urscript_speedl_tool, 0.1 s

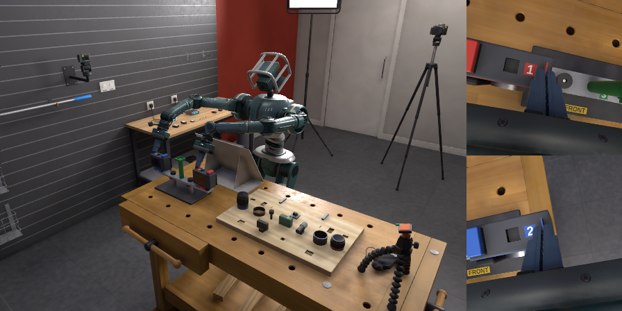R -471 770 1844, -33 84 -42, -79 0 62, 1. L -194 766 1629, -33 84 -42, -79 0 62, 1. Base. Camera 969, 0 40 92, 100 1 0

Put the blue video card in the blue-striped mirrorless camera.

speedl(in_tool([0.000, 0.000, 0.000, 0.00, 0.00, 0.00]), a=5) # right
rq_move(254) # right
speedl(in_tool([0.000, 0.000, 0.000, 0.00, 0.00, 0.00]), a=5) # left
rq_move(254) # left
set_base([0.000, 0.000, 0.00])
